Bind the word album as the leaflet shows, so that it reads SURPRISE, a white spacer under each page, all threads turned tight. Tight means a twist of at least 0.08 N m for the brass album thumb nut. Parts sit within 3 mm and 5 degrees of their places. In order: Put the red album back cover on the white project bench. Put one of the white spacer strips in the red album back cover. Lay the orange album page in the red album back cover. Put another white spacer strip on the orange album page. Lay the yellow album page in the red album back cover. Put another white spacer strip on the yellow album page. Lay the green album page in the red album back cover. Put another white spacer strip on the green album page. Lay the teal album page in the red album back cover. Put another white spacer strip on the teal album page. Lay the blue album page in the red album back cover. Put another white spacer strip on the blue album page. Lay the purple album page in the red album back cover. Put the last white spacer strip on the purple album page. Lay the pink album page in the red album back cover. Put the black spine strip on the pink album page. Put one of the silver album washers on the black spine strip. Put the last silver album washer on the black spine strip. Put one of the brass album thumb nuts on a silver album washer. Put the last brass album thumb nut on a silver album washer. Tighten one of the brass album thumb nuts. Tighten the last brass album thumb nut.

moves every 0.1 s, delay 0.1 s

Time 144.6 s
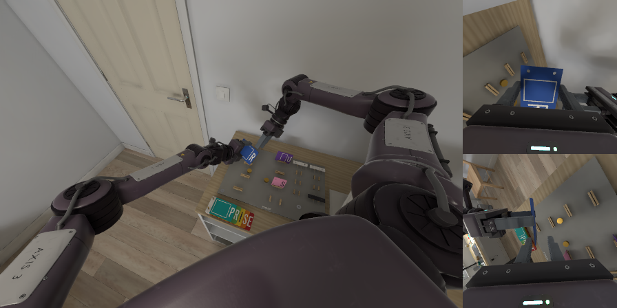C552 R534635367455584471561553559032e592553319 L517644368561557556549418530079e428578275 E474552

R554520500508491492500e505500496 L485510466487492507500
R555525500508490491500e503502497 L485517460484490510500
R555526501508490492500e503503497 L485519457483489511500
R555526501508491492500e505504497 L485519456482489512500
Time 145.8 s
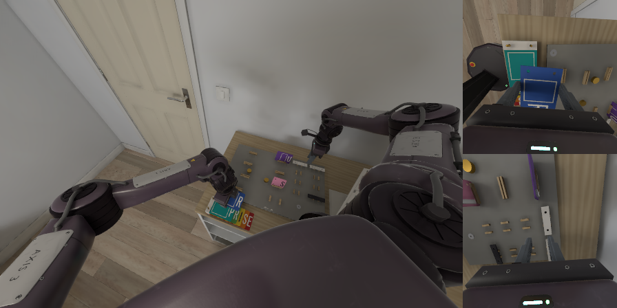C552 R606668371495600495538506592032e602556311 L496665316507599510541488590079e427579275 E474552

R518521500504497496500 L481514487492495504500e505491505
R504515500 L484510497e500493503
R500507499 L490505500e501496502
R499501498 L496501499500500501500e503499501
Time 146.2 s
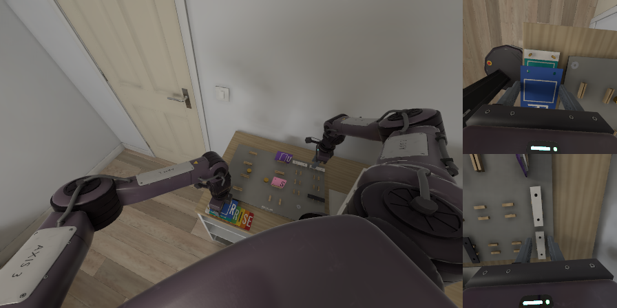C552 R614677372500600500534500594032e600560312 L489671311501600500535500594079e429576276 E474552

hold
R500499498 L501499498
hold
hold
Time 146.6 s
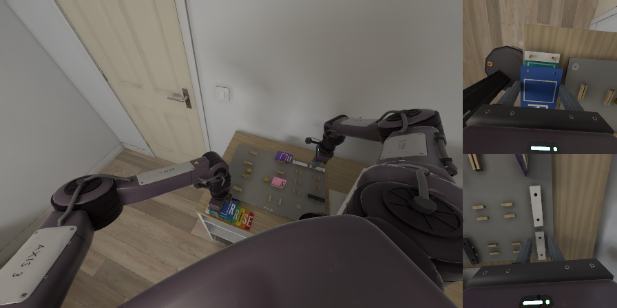C552 R614677372500600500534500594032e600561312 L489671311500600500535500594079e429576277 E474552

hold
hold
R498497498
hold
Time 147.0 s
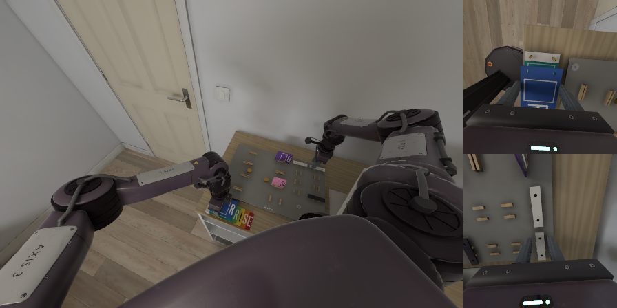C552 R614677372500600500534500594032e600561312 L489671311500600500535500594079e429576277 E474552

R499498498
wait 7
R500499498
hold
hold
hold
hold
hold
hold
R500505498 L493501501500500499500
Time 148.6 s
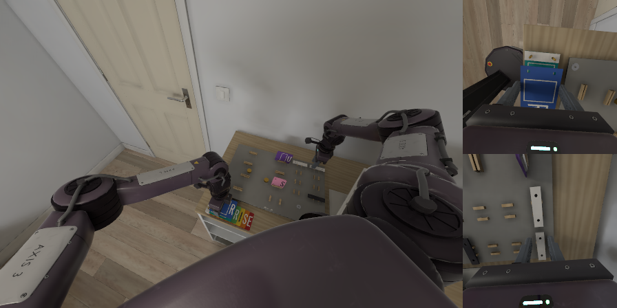C552 R613677372500600500534500594032e600560312 L489671311500600500535500594079e429576277 E474552

R500511498 L487502503
R499513498500499500500 L486503504
R499511499 L489504503
R500506498 L493503500
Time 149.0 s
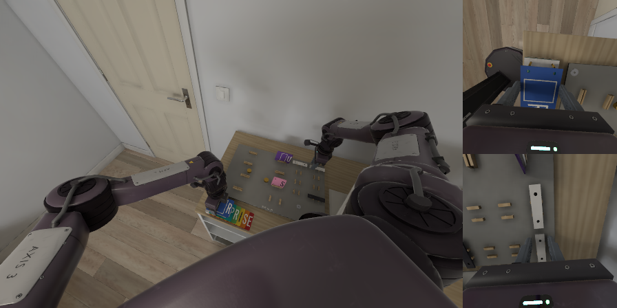C552 R614681372500600500533500594032e598563313 L485672313501600500535500594079e426576276 E474552

R500501498
hold
hold
R499498498500500500468 L500502499500501500500
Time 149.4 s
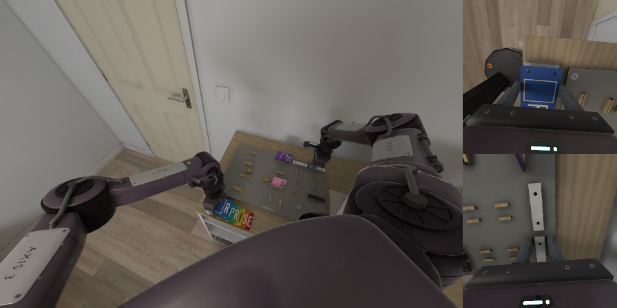C552 R614684372500600500533500594032e597565314 L483673313501600500535500594079e426576275 E474552

L500506499
L500507499
L500508499
L500511499
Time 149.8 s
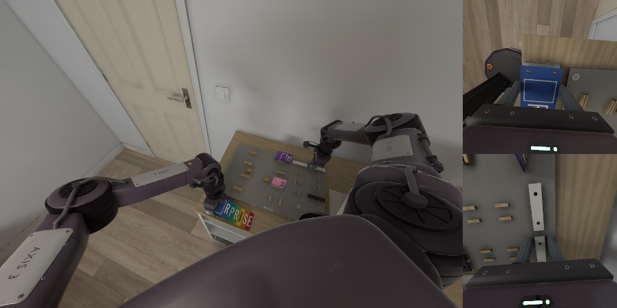C552 R614684372500600500533500594032e597565314 L484675313500600499536500593079e427577275 E474552

L499514498
L499509498
hold
hold
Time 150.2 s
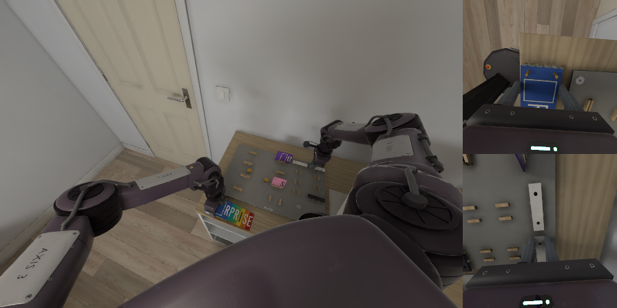C552 R614684372500600500533500594019e597565314 L484680313501600499536500593079e428579275 E474552

R500485498 L499499499500500500518
R497470497
R486461491500496500500 L500499498
R472461484500491500500 L500499498
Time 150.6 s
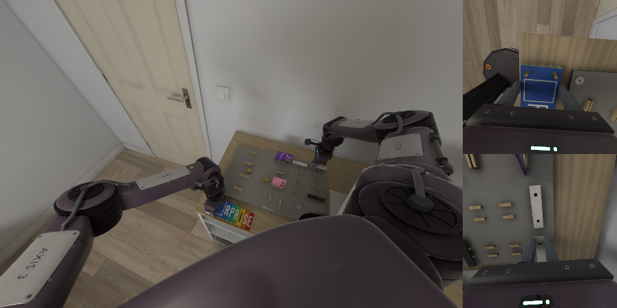C552 R613677371500600500533500594019e600561311 L484680313501600499536500593079e428579275 E474552

R458470477500486500500
R447482473499483500500 L499498498
R443488471499481500500 L499497499
R443489471499481500500 L499495500
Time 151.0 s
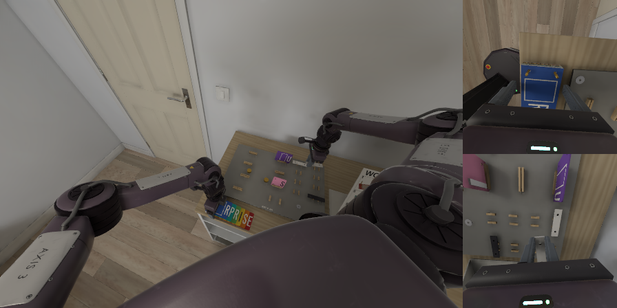C552 R596665363500600500514500599019e610554302 L484680313501600499536500593097e428579275 E474552

R442488472500482501500 L500486500501500500500
R443489471500482501500 L500474502502501499500
R443491470500481500500e492498513 L499462514506503496500
R442493470499481500500e487498520 L498456528510506494500
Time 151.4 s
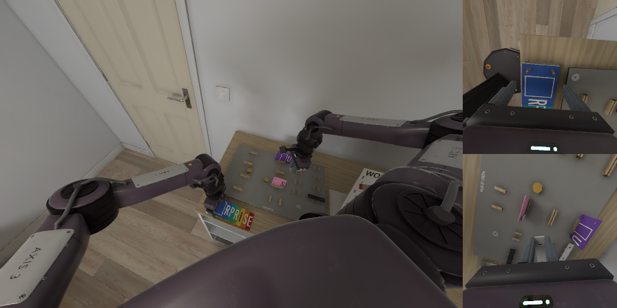C552 R571660351500600500486500599019e611553300 L484674314501600501537499593097e426577275 E474552

R442494471499481500500e482499524 L499456540514509491500
R443496472500481500500e477501527 L499461546517510490500
R442499471500481500500e472501531 L499470548518511489500
R443501470500481500500e464501534 L500480549518511488500
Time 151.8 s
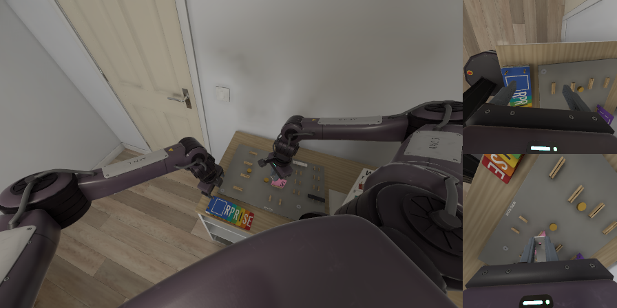C552 R546658338500600500458500591019e604553309 L483656331514597520546476585097e416567274 E474551

R443502471500482500500 L499486550519511488500
R443504471500482501500 L499489549519511489500
R443506471499481501500 L499490549519511489500
R443508471499481500500 L500490548519511488500
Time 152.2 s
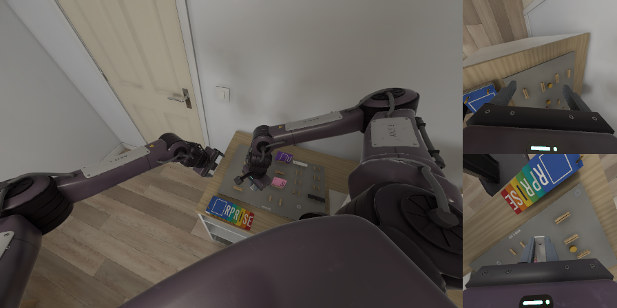C552 R522659326500600500434500575019e586555324 L484649353535584541553446566097e411568271 E474552

R443508471500482500500e434511520 L499490546519511488500
R444508471501482500500e433511513 L499491542518510489500
R445508472500482501500e437511506 L499492532514507492500
R449509473500483501500e442512500 L500495521510505494500
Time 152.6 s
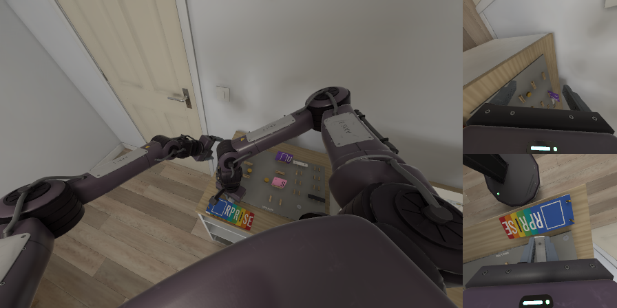C552 R497663313501600500415501553019e558560332 L484644374556563554550423539097e415573271 E474552

R465511481500488501500e459510497 L501497510
R481513489500494500500e476510496
R493510495500497500500 L501499499501500500500
R498505498 L501500498
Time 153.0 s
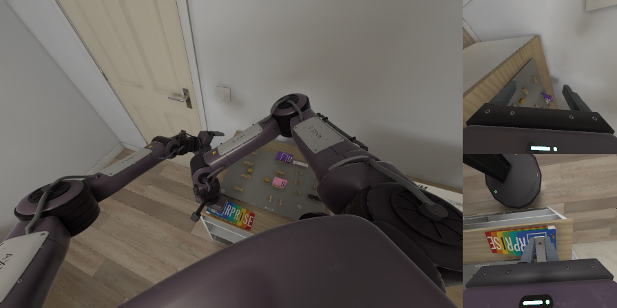C552 R481669305501600500407501536019e540564331 L484643381561555556548417529097e419575273 E474552

hold
hold
hold
hold
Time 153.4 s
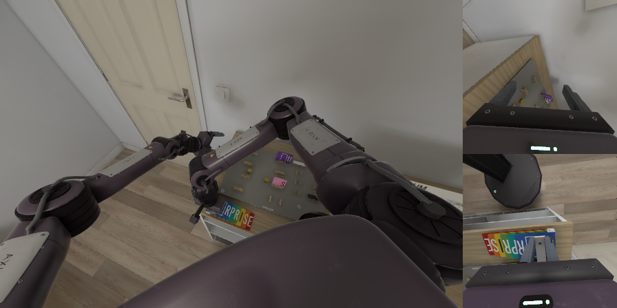C552 R480670305501600500406501535019e539565331 L484643380561555557548417529097e419575273 E474552

hold
hold
R501500499 L501499498
hold
R500500499
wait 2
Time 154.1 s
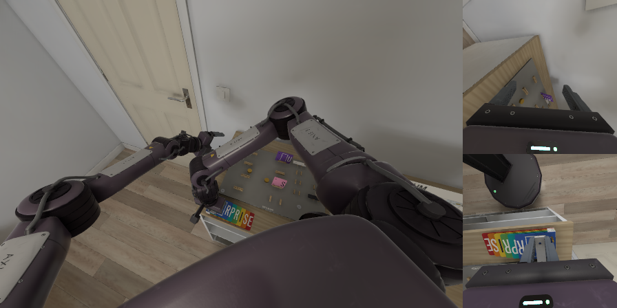C552 R480670305501600500406501535019e539565331 L484643380561555557548417529097e419575273 E474552

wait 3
R493501504
R487503509
R486504509
R488505507
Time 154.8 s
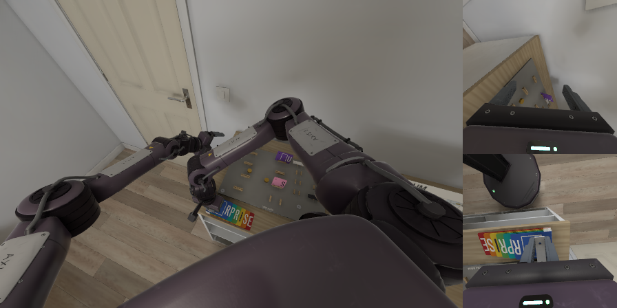C552 R477671307501600500406501535019e537566331 L484643380561555557548417529097e419575273 E474552

R493503504
hold
hold
hold
